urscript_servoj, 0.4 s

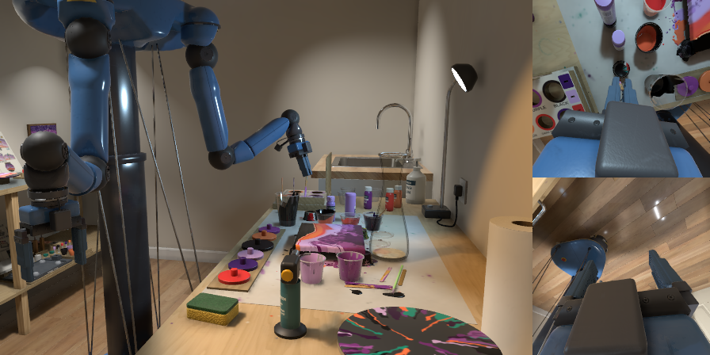R joints 45 9 104 0 -113 -45, 363 -499 132, 0 0 -100, 1 -100 0, 94. L joints 62 4 117 17 -109 -56, 322 536 186, 33 4 -94, -2 -100 -5, 9. Torso joints 757. Base. Camera 1161 -898 426, -58 80 -15, 81 59 -1
servoj([0.7876, 0.1553, 1.8102, 0.0038, -1.9645, -0.7915]) # right
rq_move(0) # right
servoj([1.0779, 0.0751, 2.0479, 0.2959, -1.9089, -0.9780]) # left
rq_move(231) # left
set_torso([0.757])
set_base([0.000, 0.000, 0.0000])

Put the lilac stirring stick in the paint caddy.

servoj([1.3057, 0.1647, 1.9181, 0.3465, -1.8293, -0.8844]) # left
rq_move(255) # left
set_base([0.000, 0.000, 0.0001])
